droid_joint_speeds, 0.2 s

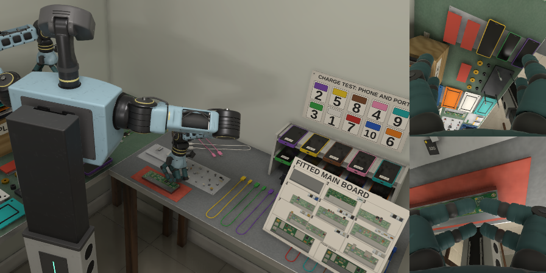R joints 77 71 -118 118 -103 58 -7, 305 -270 881, -16 11 -98, -57 -82 0, 3, tips 19 -10 109, 19 10 109, -19 10 108, -19 -9 108. L joints 116 73 -102 113 102 -98 130, 418 320 1177, 0 0 -100, 0 -100 0, 112, tips 19 66 131, 19 -66 131, -19 -66 131, -19 66 131. Torso joints 820. Base. Camera -1015 -670 1982, 83 18 -53, 25 -96 7

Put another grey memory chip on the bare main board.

[-0.02, 0.24, 0.11, -0.26, 0.44, -0.10, -0.03, 0.97, 0.000, 0.000, 0.000, 0.000, 0.000, 0.000, 0.000, 0.000, 0.000, 0.000, 0.000, 0.000, 0.00, 0.00, 0.00, 0.00, 0.00, 0.00, 0.00, 0.00, 0.000, 0.000, 0.000, 0.000, 0.000, 0.000, 0.000, 0.000, 0.000, 0.000, 0.000, 0.000, 0.000, 0.000, 0.000, 0.00]
